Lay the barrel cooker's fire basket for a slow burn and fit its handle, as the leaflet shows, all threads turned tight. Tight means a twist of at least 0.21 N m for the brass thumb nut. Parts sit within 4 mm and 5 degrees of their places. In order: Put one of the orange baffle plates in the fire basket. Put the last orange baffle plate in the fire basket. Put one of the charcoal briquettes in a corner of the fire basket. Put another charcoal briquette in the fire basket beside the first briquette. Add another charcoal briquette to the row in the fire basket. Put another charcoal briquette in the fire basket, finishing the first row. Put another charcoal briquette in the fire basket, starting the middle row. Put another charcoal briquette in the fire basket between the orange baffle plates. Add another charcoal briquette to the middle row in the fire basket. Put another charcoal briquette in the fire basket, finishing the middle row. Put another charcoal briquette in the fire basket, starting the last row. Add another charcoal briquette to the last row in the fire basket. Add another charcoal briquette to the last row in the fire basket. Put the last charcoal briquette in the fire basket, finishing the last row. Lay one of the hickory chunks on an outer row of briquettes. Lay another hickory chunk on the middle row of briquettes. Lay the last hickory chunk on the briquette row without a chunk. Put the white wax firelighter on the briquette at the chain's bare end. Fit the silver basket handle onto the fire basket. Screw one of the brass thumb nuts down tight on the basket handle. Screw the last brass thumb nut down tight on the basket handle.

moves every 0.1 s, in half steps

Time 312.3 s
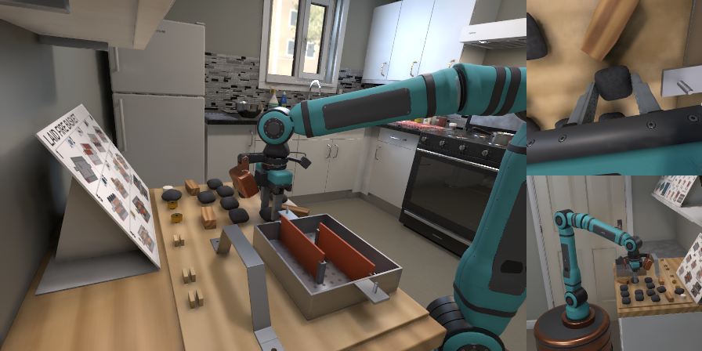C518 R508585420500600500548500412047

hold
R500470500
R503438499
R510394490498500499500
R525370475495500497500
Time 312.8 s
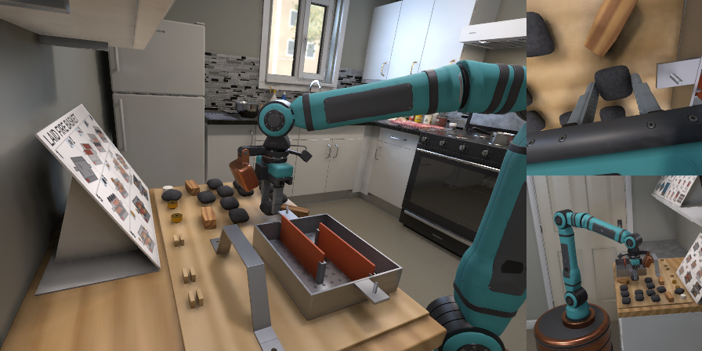C518 R508579420500600500548500412047

R553382440489502494500
R582416408481504492500
R606454380476504489500
R620480365474504486500
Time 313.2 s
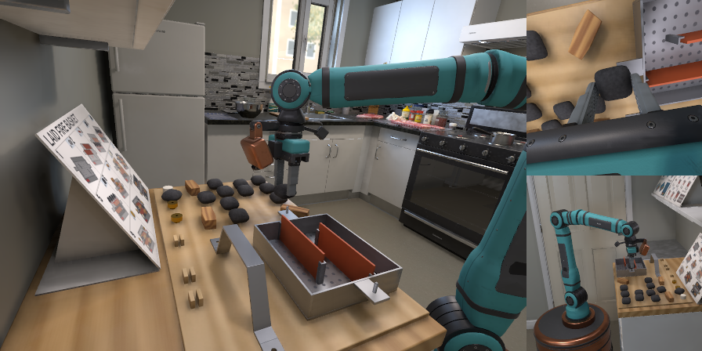C518 R516565411503600495547494412047

R625492358473506486500
R627498357472506485500
R628500357472506485500
R626502362471504486500
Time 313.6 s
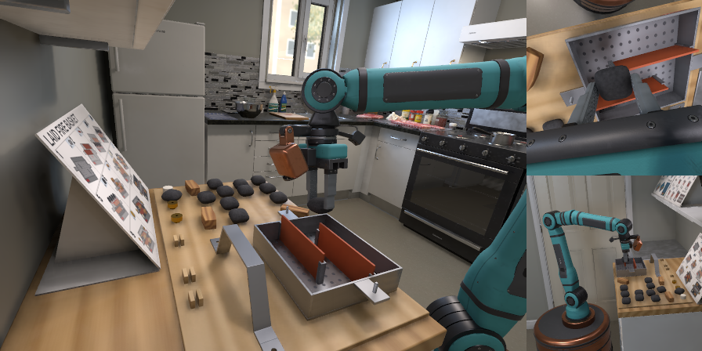C518 R536563388510597480543478413047

R609506378475504488500
R589508403480504490500
R559508437
R532504465491502496500
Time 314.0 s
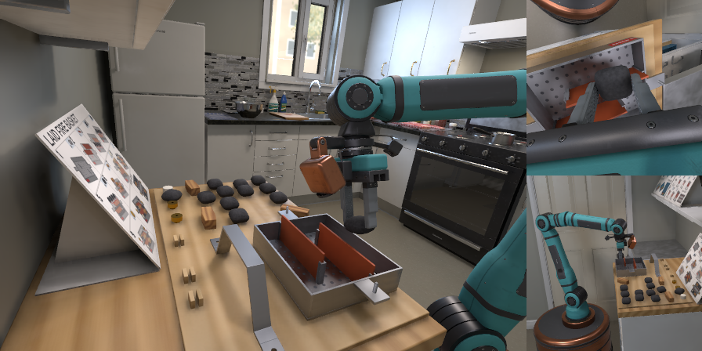C518 R549564373514594470541467415047

R514502484
hold
hold
hold
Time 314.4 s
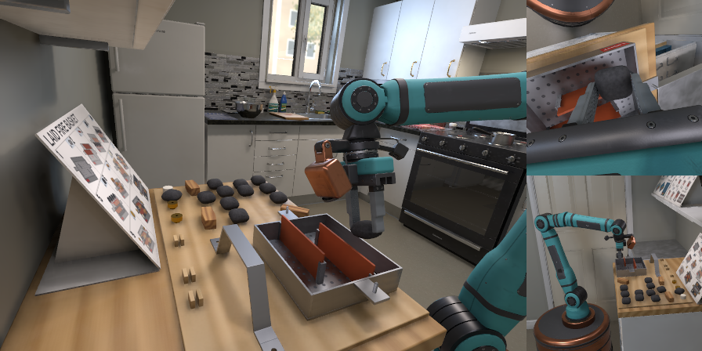C518 R552565370515593467539464416047

hold
hold
R504498502
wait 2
R505518494
R509540486
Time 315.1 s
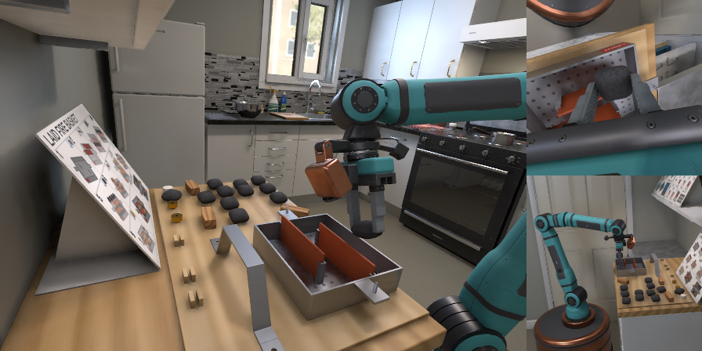C518 R552565370515593467539464416047

R511566476
R513582473
R515582472502500501500
R514574474
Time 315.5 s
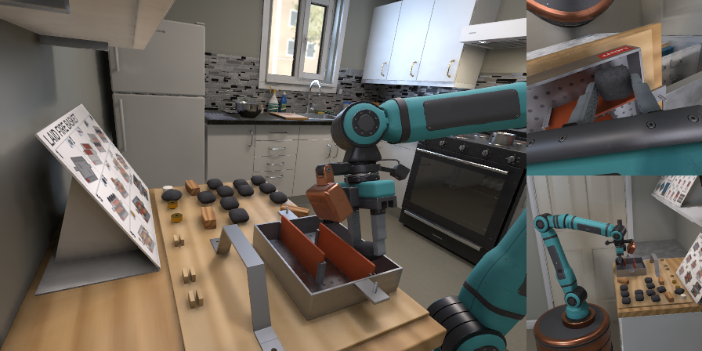C518 R553576366515593467539464415047

R513552482
R508532488
hold
R503506499500500500503
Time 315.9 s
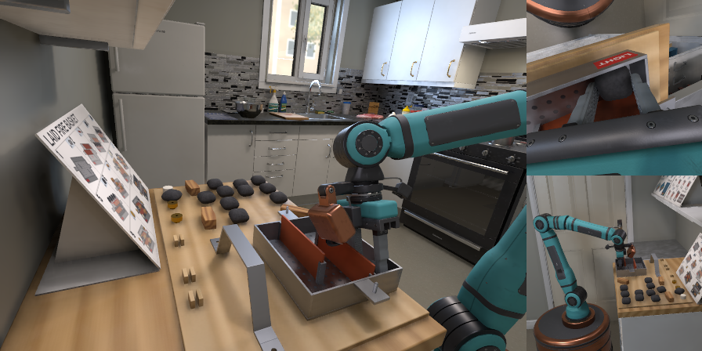C518 R555583364515594468540465415047

hold
hold
hold
hold
